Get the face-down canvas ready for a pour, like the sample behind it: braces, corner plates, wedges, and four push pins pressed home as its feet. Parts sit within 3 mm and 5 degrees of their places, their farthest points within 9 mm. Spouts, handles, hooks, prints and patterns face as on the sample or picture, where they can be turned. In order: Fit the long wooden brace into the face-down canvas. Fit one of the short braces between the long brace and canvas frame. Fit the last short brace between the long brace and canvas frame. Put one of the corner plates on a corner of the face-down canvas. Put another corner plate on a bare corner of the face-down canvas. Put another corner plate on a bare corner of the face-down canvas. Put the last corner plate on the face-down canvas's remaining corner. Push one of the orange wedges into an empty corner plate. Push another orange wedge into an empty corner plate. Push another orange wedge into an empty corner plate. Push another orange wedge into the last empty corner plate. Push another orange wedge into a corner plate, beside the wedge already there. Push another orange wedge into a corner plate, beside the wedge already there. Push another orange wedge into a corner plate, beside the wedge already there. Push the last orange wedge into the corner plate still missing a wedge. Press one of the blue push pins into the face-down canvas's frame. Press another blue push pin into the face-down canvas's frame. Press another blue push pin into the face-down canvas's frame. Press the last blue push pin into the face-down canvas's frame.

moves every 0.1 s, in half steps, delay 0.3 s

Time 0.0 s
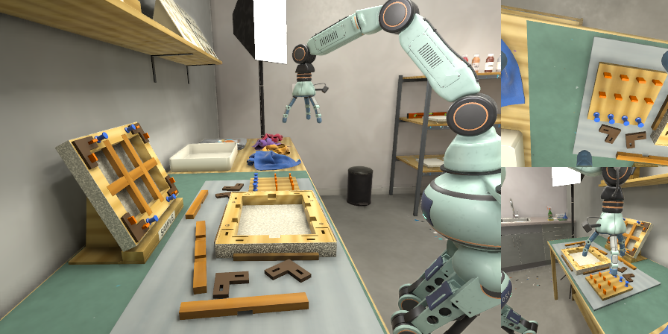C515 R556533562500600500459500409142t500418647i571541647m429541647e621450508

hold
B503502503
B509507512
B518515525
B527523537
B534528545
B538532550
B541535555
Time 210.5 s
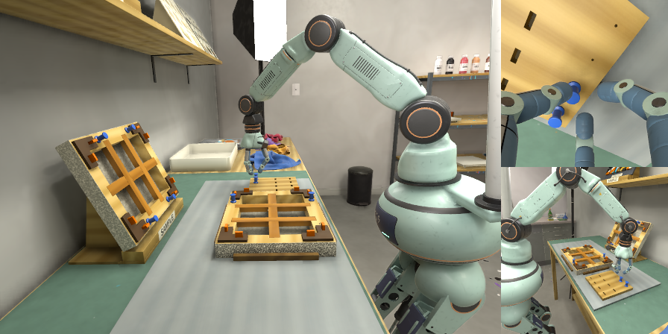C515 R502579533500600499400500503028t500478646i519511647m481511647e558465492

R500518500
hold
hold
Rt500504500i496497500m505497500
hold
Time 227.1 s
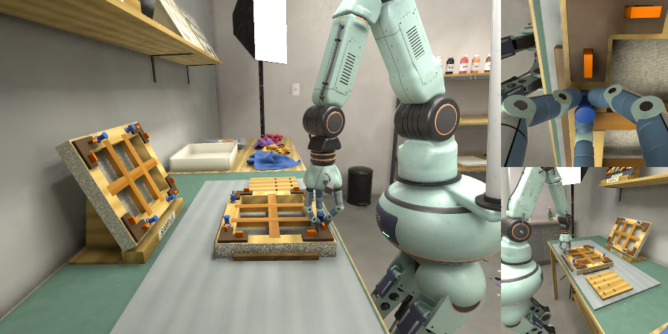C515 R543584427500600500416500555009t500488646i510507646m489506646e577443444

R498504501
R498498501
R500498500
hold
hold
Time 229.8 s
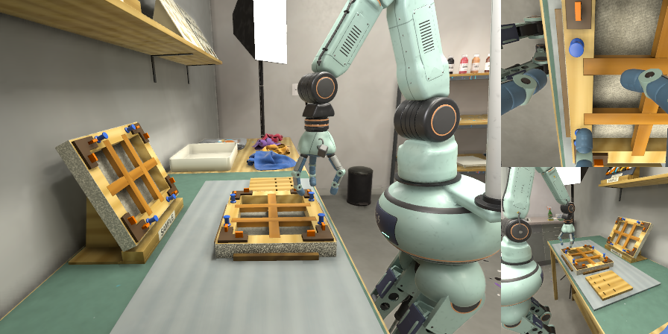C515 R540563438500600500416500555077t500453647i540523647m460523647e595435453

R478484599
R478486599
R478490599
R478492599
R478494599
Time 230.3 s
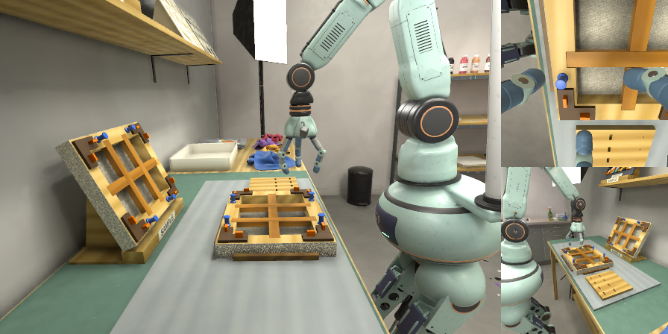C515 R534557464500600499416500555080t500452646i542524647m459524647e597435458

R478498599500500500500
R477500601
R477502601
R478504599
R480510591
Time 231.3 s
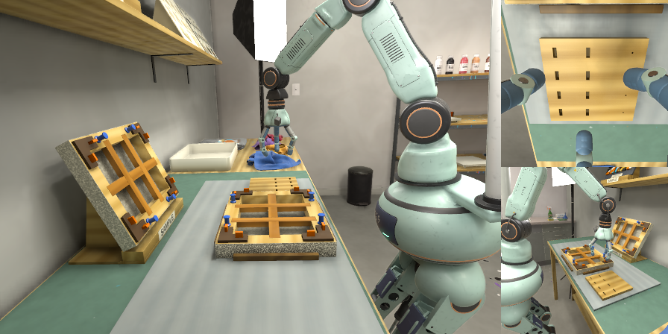C515 R523556516500600499416501555080t500452646i542524647m459524647e580443476

hold
hold
hold
hold
hold
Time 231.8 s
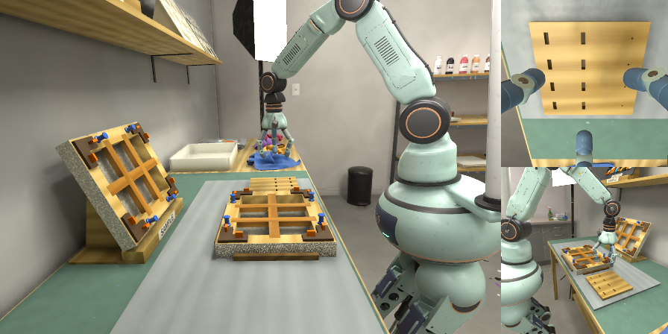C515 R522559521500600500416500555080t500452646i542524647m459524647e577445479

hold
hold
hold
hold
hold
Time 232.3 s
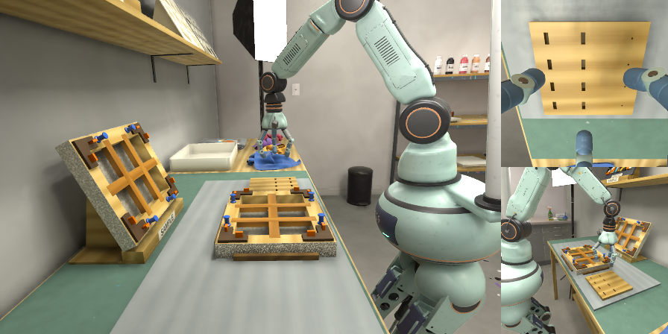C515 R521559521500600500416500555080t500452646i542524647m459524647e577445479

hold
hold
hold
hold
hold
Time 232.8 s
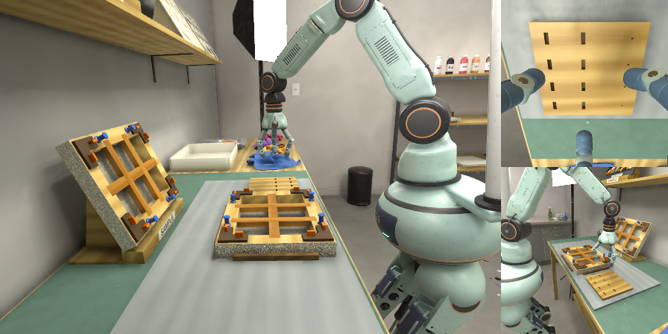C515 R521559521500600500416500555080t500452646i542524647m459524647e577445479

done
